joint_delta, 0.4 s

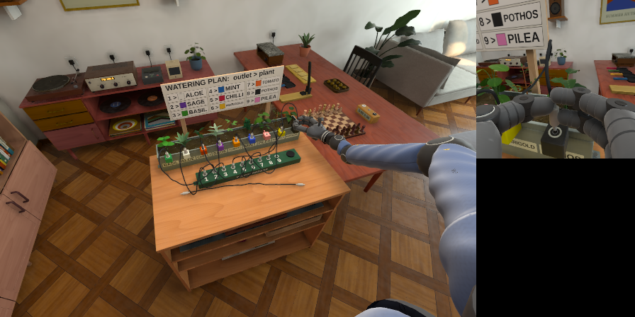R joints 63 45 -113 50 43 14 -165, 1074 -490 173, 89 46 -10, 44 -89 -12, 0, tips 0 -14 159, 15 3 159, -15 13 161. Torso joints 904. Base. Camera 137 -21 920, 68 -9 -73, -14 -99 0

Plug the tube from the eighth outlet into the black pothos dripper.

R490492505484505505504500t500513492i500491495m500488494 B500500500
